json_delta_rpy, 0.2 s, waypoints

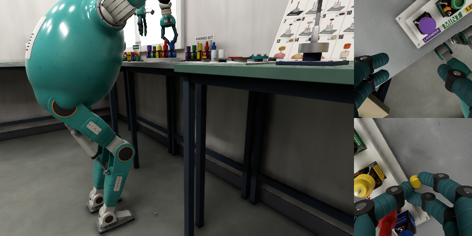R 459 -27 966, 16 1 -99, 91 -40 14, 0, tips 0 -7 144, 12 14 147, -12 -2 142. L 380 170 1037, 0 0 -100, -64 -77 0, 60, tips 0 40 146, 12 -37 147, -12 -38 147. Base. Camera -270 -1100 883, 56 78 -28, 81 -58 -2

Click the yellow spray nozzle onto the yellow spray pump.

{"right": {"position": {"x": -35.1, "y": 12.9, "z": 22.0}, "rotation": {"roll": 0.0, "pitch": 0.0, "yaw": -0.8}, "thumb": {"thumb_x": 0.0, "thumb_y": 21.1, "thumb_z": -12.0}, "index": {"index_x": 0.0, "index_y": -27.6, "index_z": -13.6}, "middle": {"middle_x": 0.0, "middle_y": -9.0, "middle_z": -5.0}}, "left": {"position": {"x": 0.6, "y": -0.3, "z": 0.3}, "thumb": {"thumb_x": 0.0, "thumb_y": -0.1, "thumb_z": 0.3}, "index": {"index_x": 0.0, "index_y": -0.4, "index_z": 0.0}, "middle": {"middle_x": 0.0, "middle_y": -0.4, "middle_z": 0.0}}, "base": {"forward": 0.1, "left": 0.0, "turn_left": 0.0}}
